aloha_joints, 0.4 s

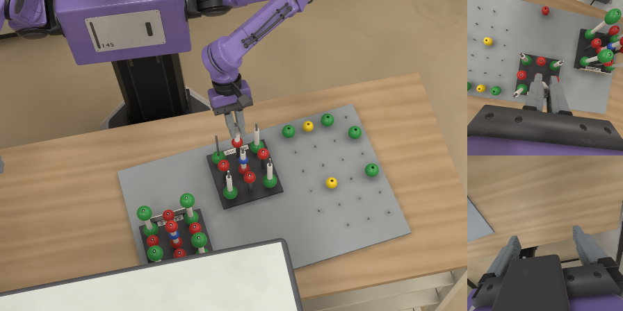R joints 155 -3 -23 77 42 -98 8, 528 -363 1089, 0 0 -100, 0 -100 0, 94. L joints 150 58 54 117 71 97 32, 493 256 1052, 42 8 -90, 17 -98 0, 13. Torso joints 649. Base. Camera 1349 203 2542, -47 2 -88, 12 99 -4
[2.617, 1.016, 0.939, 2.045, 1.242, 1.690, 0.556, 0.14, 2.713, -0.051, -0.406, 1.338, 0.734, -1.714, 0.138, 1.00, 0.649, 0.000, 0.000, 0.000]

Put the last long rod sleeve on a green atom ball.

[2.591, 0.963, 0.999, 2.191, 1.260, 1.671, 0.764, 0.07, 2.713, -0.052, -0.406, 1.338, 0.734, -1.713, 0.139, 1.00, 0.649, 0.000, 0.000, 0.000]
